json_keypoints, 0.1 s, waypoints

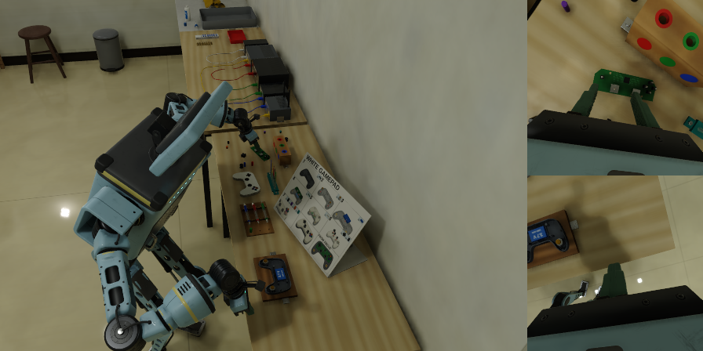R 512 -215 123, 31 17 -93, 49 -87 0, 0. L 133 718 42, 23 31 -92, 82 -57 1, 59. Base. Camera 834 -958 1364, -28 72 -64, 93 38 2
{"right": {"points": [474.9, -235.7, 235.6, 507.4, -206.3, 123.4, 517.2, -223.7, 123.5]}, "left": {"points": [105.6, 680.6, 152.1, 165.5, 695.8, 42.0, 100.9, 740.9, 41.2]}, "base": [0.0, 0.0, 0.000]}

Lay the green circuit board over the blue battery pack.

{"right": {"points": [475.3, -235.6, 236.2, 507.7, -206.2, 124.0, 517.5, -223.6, 124.1]}, "left": {"points": [108.7, 685.7, 136.9, 168.6, 700.9, 26.8, 103.9, 745.9, 26.0]}, "base": [0.1, -0.2, 0.000]}
